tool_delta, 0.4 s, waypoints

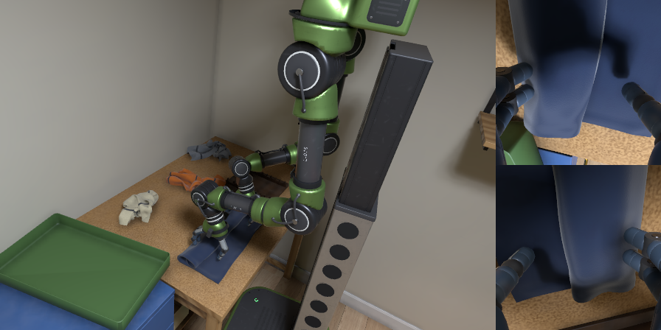R 74 895 1040, -17 98 10, -85 -19 49, 86, tips 0 -52 145, 12 51 147, -12 51 147. L -30 894 851, -16 98 10, 85 19 -48, 85, tips 0 52 145, 12 -51 147, -12 -51 147. Base. Camera 939, 7 52 85, 99 -13 0

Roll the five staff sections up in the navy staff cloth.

R499476493501500500499t500500500i500500500m500500500 L500524494499500500499t500500500i500500500m500500500 B500500500
